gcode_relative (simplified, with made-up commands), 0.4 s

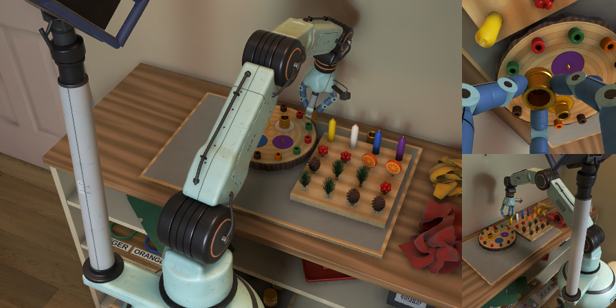R 615 -3 157, -2 18 -98, -58 80 16, 25, tips 0 -20 146, 18 10 146, -19 11 146. Base. Camera -690 -456 1258, 64 35 -68, 45 -89 -4

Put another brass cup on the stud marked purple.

G91 G1 X-30.7 Y58.0 Z-44.4 A4.2 B-1.2 C28.1 S10.5
M100 (middle) 0.2 -1.2 0.3
